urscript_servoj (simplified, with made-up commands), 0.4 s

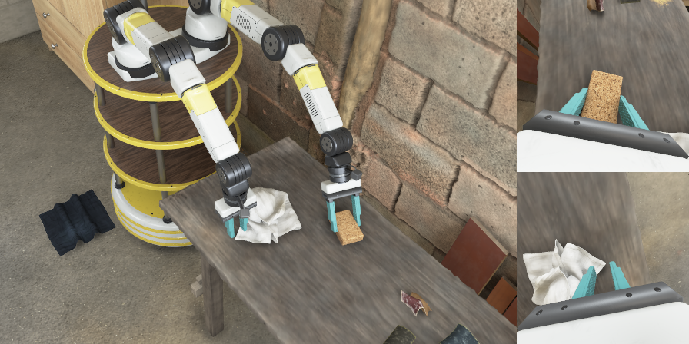R joints 3 69 -3 53 -4 57 0, 778 -192 52, 0 5 -100, -4 -100 -5, 32. L joints 3 80 5 42 -4 26 -19, 927 106 23, 52 -15 -84, -28 -96 0, 66. Camera 1624 -769 1379, -55 42 -73, 58 82 3
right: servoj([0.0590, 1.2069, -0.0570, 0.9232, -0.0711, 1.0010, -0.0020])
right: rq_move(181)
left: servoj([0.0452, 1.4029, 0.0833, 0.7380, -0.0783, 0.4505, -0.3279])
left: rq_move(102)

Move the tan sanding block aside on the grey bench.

left: servoj([0.0446, 1.4032, 0.0826, 0.7383, -0.0785, 0.4493, -0.3272])
left: rq_move(46)
